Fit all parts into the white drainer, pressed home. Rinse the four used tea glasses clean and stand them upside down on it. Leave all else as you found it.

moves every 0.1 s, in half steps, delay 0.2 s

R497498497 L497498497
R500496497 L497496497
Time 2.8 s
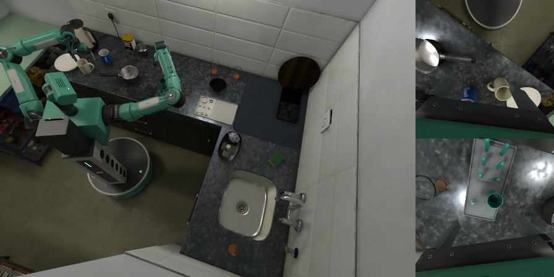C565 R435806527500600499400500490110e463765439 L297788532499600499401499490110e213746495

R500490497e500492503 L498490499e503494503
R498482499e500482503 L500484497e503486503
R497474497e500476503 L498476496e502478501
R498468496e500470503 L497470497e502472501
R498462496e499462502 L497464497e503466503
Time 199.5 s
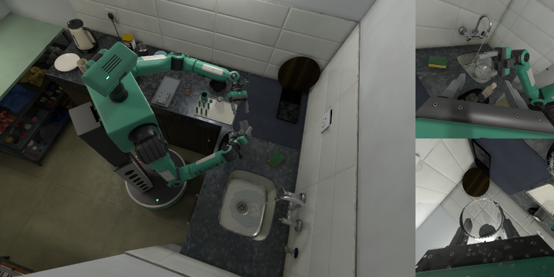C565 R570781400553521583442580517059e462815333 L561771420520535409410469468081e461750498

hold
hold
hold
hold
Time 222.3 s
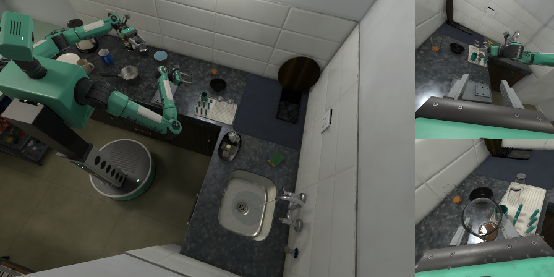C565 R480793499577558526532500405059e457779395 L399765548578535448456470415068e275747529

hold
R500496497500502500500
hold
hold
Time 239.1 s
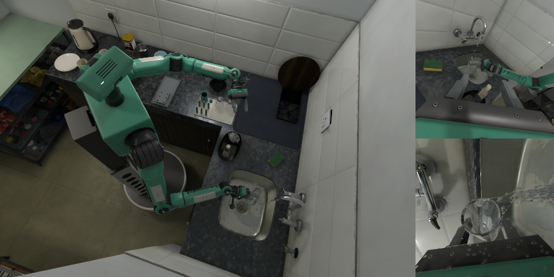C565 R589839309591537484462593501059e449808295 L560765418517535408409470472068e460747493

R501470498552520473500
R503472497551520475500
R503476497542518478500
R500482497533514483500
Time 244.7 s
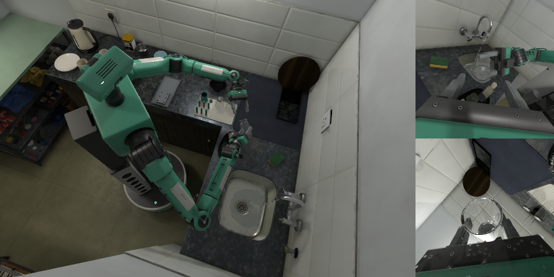C565 R570782400553520583442580518059e499774272 L561771421521535409410470468082e459750493

hold
hold
hold
hold
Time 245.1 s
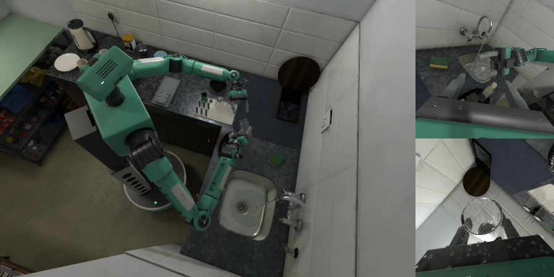C565 R570782400553520583442580518059e499774272 L561771421521535409410470468082e459750493

hold
L500500497
L510510477
L516520453
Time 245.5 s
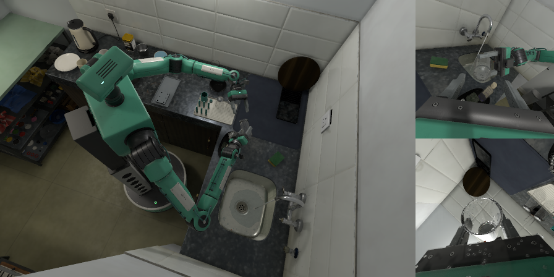C565 R570782400553520583442580518059e499774272 L561771421521535409410470468082e459750493

L518526436
L517526433500500500500
L511520441
L508514454
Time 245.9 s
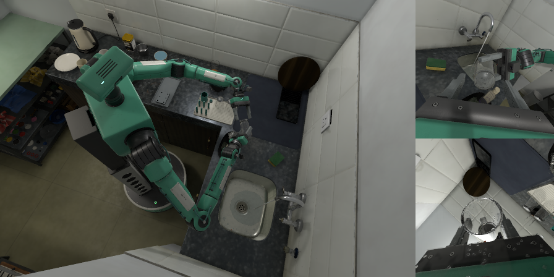C565 R570782400553520583442580518059e499774272 L566776410521535409410470468082e463751485

L502508476
hold
hold
L496496502500500500460
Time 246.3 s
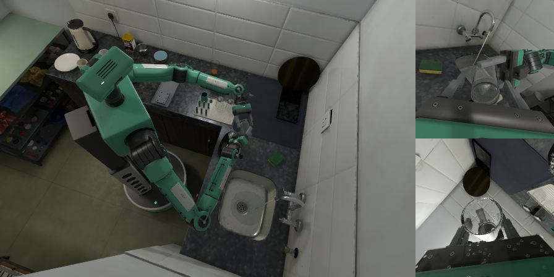C565 R570782400553520583442580518059e499774272 L568779402521535409410470468082e466752477

L496496499500500500460
L496496499500500500460
R496496502 L497498500500500500490
L496498502500500500490
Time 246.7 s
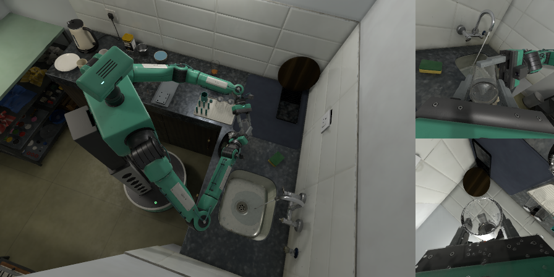C565 R570782400553520583442580518059e499774272 L568779402521535409410470468053e466752477

L496498502500500500490
hold
hold
hold
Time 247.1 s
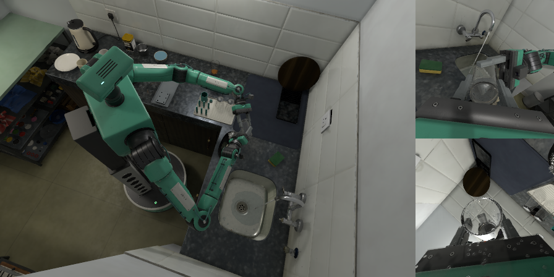C565 R570782400553520582442580518059e499774272 L568779402521535409410470468053e466752477

hold
hold
hold
hold
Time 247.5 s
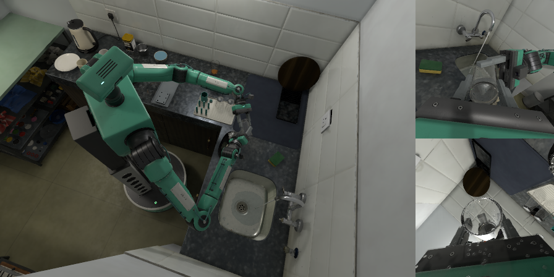C565 R570782400553520582442580517059e499774272 L568779402521535409410470468053e466752477

R496496502500500500528
hold
hold
hold
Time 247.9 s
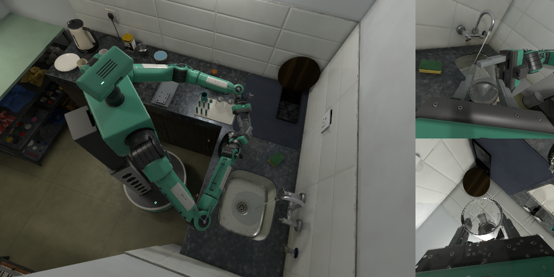C565 R570782400553520582442580517071e499774272 L568779402521535409410469468053e467752477

R496500499
hold
R491496489 L495488509
R476490469 L489476528
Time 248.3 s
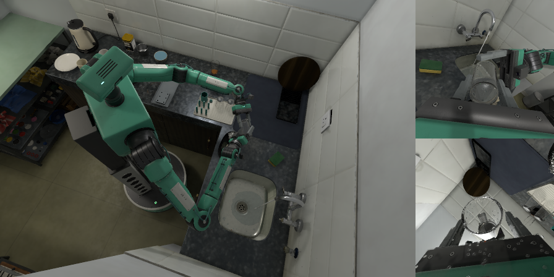C565 R570782400553520583442580518087e499774272 L568779402521535409410469468053e467752477

R464486443494500498500 L480468551503500500500
R461486419483500496500 L469468573513500500500
R473492414469502497500e490404428 L457486581527500505500
R495504422451504495500e519388450 L445516582542502509500
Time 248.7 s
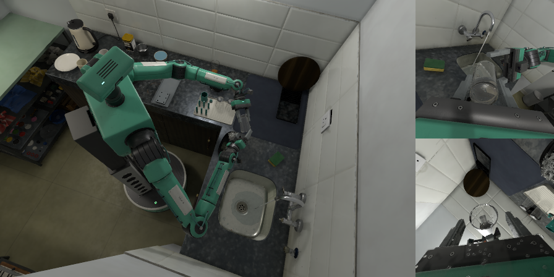C565 R565780391553523582443581515087e495769265 L565775410521538410410470467053e465751483

R513514432441504492500e539386473 L441536578551502512500
R523514430437506491500 L441542581556500514500
R521512426437506494500 L440542580558502513500
R518510423437506494500 L438536579556502511500
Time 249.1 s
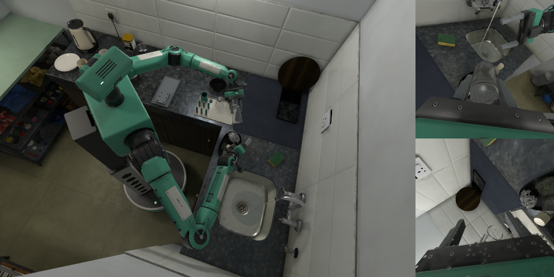C565 R565782374557548567447583485087e497746253 L554780428517566427412476458053e458740499

R515508424438504492513 L435534579556502511500e490432523
R517508425438504492500 L435536582558502513500e497430513
R518508426438506492500 L438538581556500514500
R518508426438506492500 L441540581555500513500
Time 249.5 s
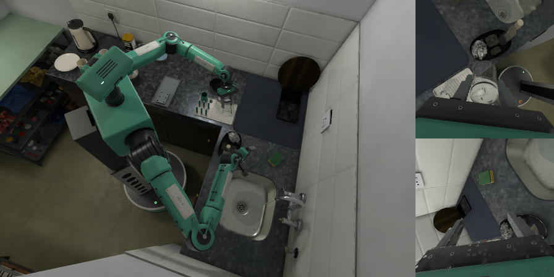C565 R570784357562570536450571449100e501733251 L541788445509592462413488452053e454724508

R518506426436506492500 L450544568546502511500
R517504428437506494500 L470548538526502506500
R518502426438506492500 L487542515510500503500
R518500426437506491500 L495520503
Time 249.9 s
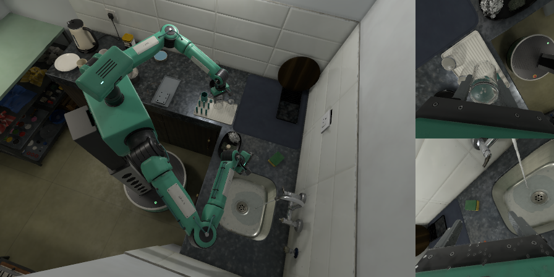C565 R575786340567574499452543424100e504736254 L530798461501600497414499450053e453714509

R516498432441506492500
R511498447453504494500
R507496464468504494500 L497498500
R501498483484502497500
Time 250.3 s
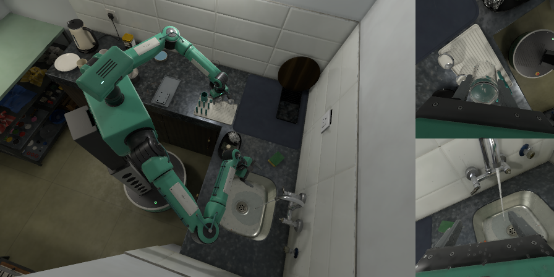C565 R579787325570562465450508414100e506740258 L529802462500600500414500450053e454716508

hold
hold
hold
hold
